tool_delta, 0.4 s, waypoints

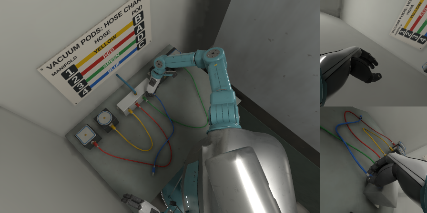R -36 1127 508, -1 100 5, -58 4 -81, 7, tips 18 35 124, 26 56 126, 6 57 126. L -125 911 -56, -87 39 28, 29 90 -34, 25, tips 15 -26 124, 24 -67 126, 6 -67 125. Base. Camera 1181, 0 94 35, 100 -1 0

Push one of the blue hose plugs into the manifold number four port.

R485495501500499501493t501531485i494483492m499483491 L501499501500500500500t500500500i500499500m500500500 B500500500
